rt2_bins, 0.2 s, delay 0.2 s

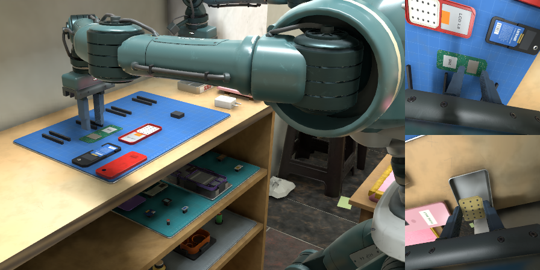R 623 -307 70, 0 -10 -100, 100 -4 0, 40. L 608 134 44, 0 0 -100, 0 100 0, 30. Base. Camera -154 793 458, 52 -75 -41, -82 -57 1

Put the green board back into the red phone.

0 128 128 128 128 128 128 167 128 128 118 128 128 128 184 128 128 128
